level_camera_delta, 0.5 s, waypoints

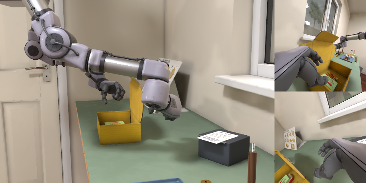R 74 246 1101, -35 53 77, 91 0 41, 46, tips 15 16 124, 23 77 125, 5 77 126, -11 41 66, -27 38 60. L -116 254 1373, 1 57 -82, -90 37 25, 44, tips 15 -18 124, 23 -76 125, 5 -77 125, -11 -40 66, -27 -37 60. Base. Camera 1180, 0 16 99, 100 1 0

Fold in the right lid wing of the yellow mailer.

R500500501500500500501t500500500i500500500m500499500r500500500l500501499 L493507495486487508501t500500500i500500500m500501500r500501500l500500500
